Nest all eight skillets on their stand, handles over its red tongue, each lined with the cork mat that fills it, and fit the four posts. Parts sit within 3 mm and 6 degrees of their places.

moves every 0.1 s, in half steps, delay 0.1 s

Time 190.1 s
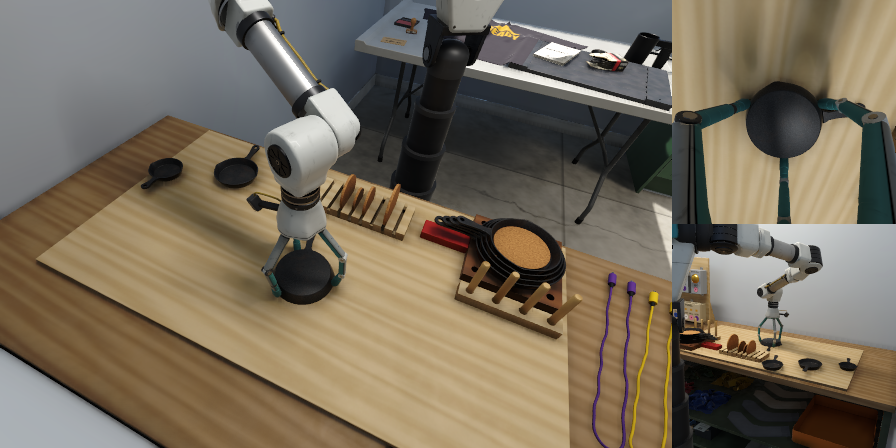C547 R491645350500600500572500569114t500437699i555532699m445532699e455528424

hold
hold
hold
Rt500508500i490494500m511494500
Rt500503500i496498500m504498500
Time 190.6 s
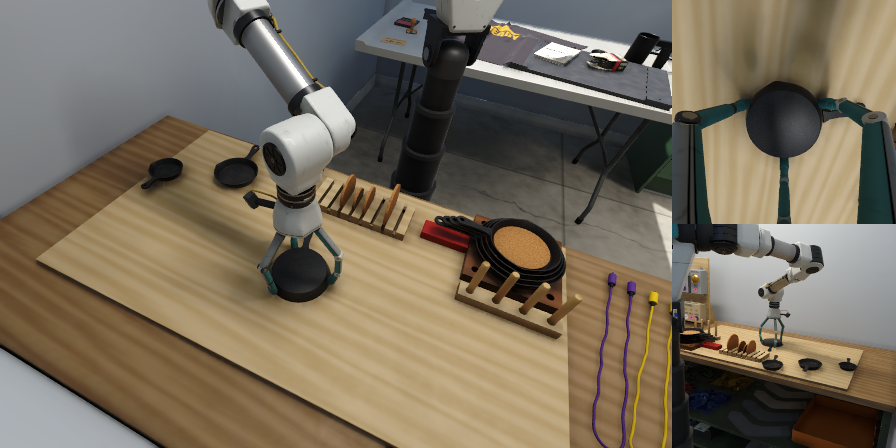C547 R490645351500600500573500569116t500436699i556532699m445533699e455528424

Rt500499500i500501500m499500500
Rt500499500i501501500m499501500
Rt500498500i501501500m498501500
Rt500498500i502501500m498501500
Rt500494500i504502500m495502500
Rt500492500i507504500m493504500
Ri505503500
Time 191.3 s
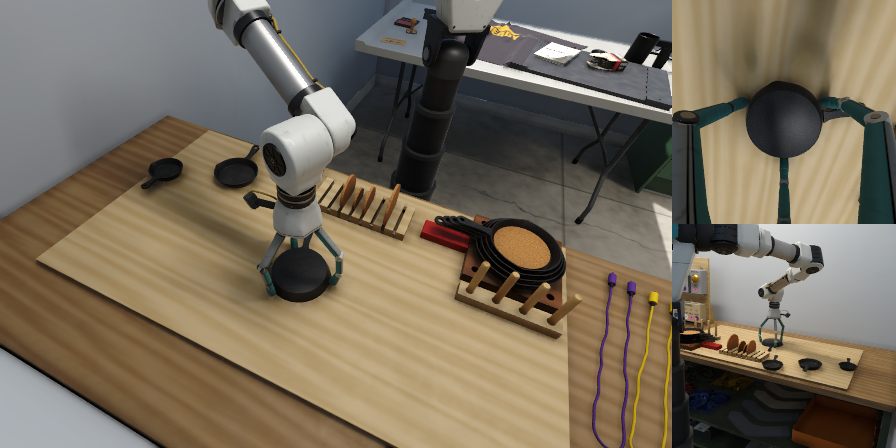C547 R490645351500600500573500569132t500428699i563536699m438536699e455528424

hold
Rm499500500
hold
R501496503
R501492503
R501486503
R501476503e498488499
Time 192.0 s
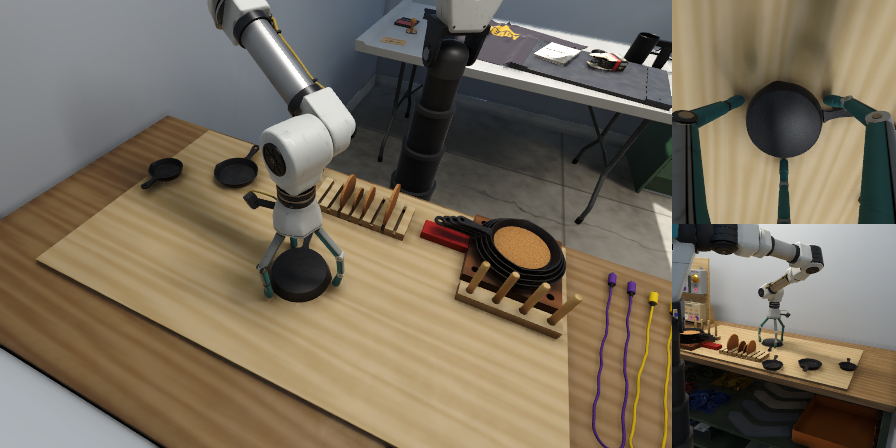C547 R490645351500600500573500569134t500426699i564537699m436537699e455528425

R503466504
R503456504
R503450502
R501456503
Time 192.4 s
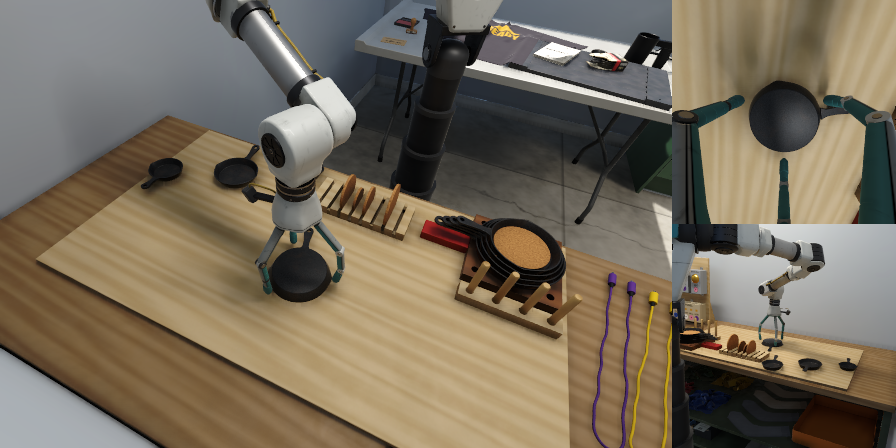C547 R490640351500600500573500569134t500426699i564537699m436537699e454525426

R502466501
R503480504
R503488502
hold
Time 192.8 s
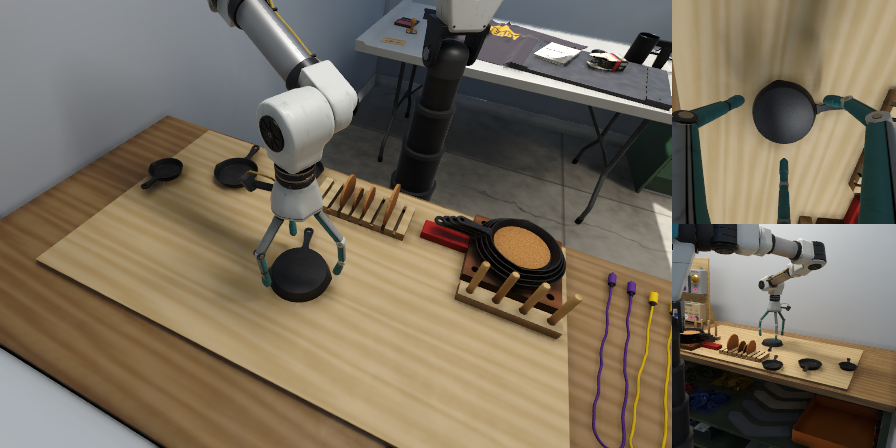C547 R490635351500600500573500569134t500426699i564537699m436537699e453524427

hold
hold
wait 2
R504498518499504502500t500507500i495497500m506497500
R506498535501508503500t500512500i490494500m511494500
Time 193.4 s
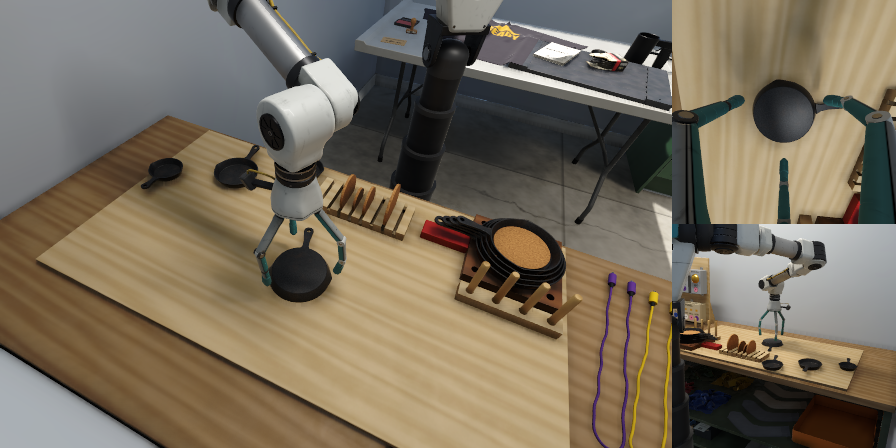C547 R490635351500600500573500568131t500428699i563536699m437536699e453524427

R505498553502514501500t500513500i489494500m511494500
R506496563500516500500t500513500i489494500m511494500
R507496566500518500500t500513500i489494500m511494500
R509496567500518500500t500513500i489494500m511494500
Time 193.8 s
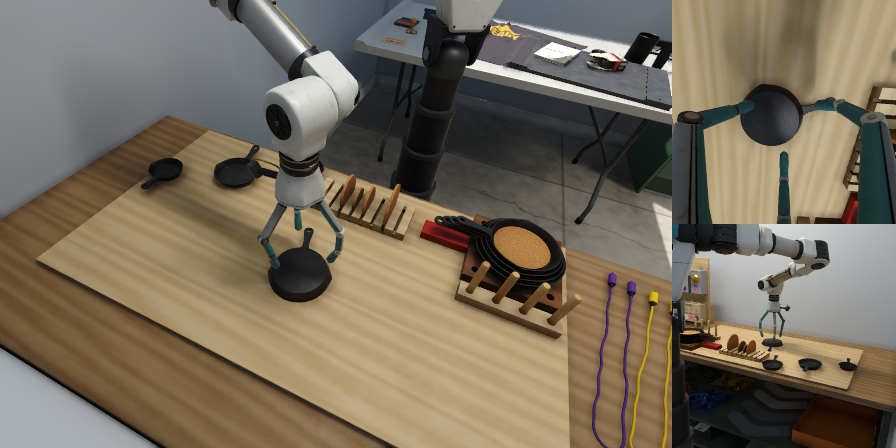C547 R491635360500600500578501562096t500447699i548528699m453528699e449523433

R509498567500518500500t500512496i489494500m511494500
R509498567500518500500t500512485i490494491m510494490
R509502567500518500500t500512474i490494481m510494480
R508506564500518500500t500512475i490494471m510494471
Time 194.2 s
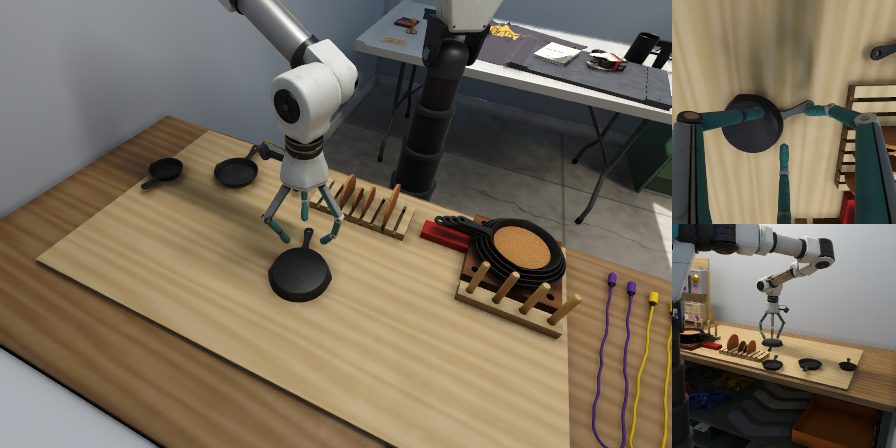C547 R492635371499600500585501553055t500467677i530518684m470517683e446522439

R506518558500518500500t500510485i491495478m509495479
R506530551502518501500t500503495i498498489m502498490
R505540537502518501500t500502499i498499498m502499498
R504542523500516500500t500502499i497498499m502498499
